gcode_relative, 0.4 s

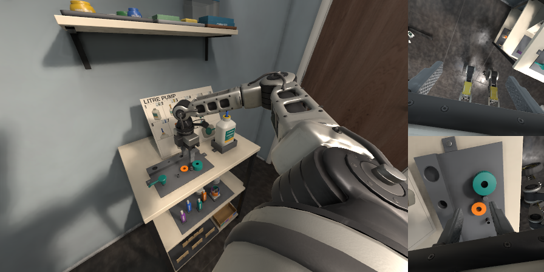R 437 -353 76, -1 0 -100, -99 15 1, 46. L 477 139 333, 0 0 -100, 0 -100 0, 110. Base. Head -49 34. Camera 98 -67 471, 55 -63 -55, -76 -66 0

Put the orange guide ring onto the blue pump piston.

T1 G91 G1 X1.2 Y19.4 Z-18.8 A0.1 B-0.1 C-4.8 S45.8
